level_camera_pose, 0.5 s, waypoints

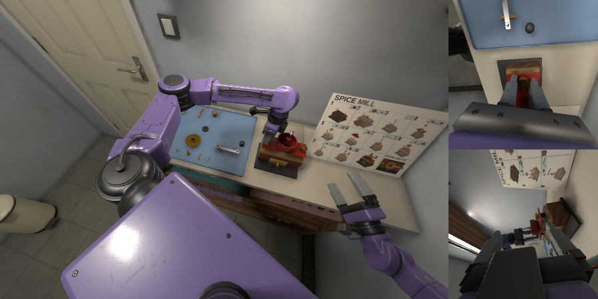R 395 481 174, -14 0 99, 0 100 0, 94. L 188 523 382, 0 100 0, 52 0 85, 27. Base. Head 40 58. Camera 659, 0 85 53, 100 0 0
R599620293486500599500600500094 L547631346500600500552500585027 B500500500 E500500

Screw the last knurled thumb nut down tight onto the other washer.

L547631345500600500596500470000
